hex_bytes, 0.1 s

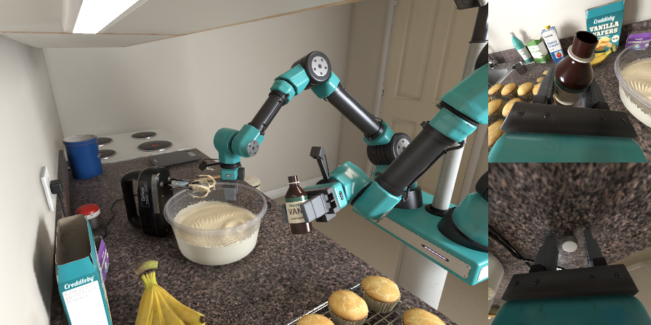R -54 452 916, -1 100 -1, 10 1 100, 45. L 103 301 521, -75 4 -66, -58 42 70, 44. Camera 467, -1 35 94, 100 2 0

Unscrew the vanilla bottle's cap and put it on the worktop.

8008017AE80080080086A82B83681C7F07D9830A33
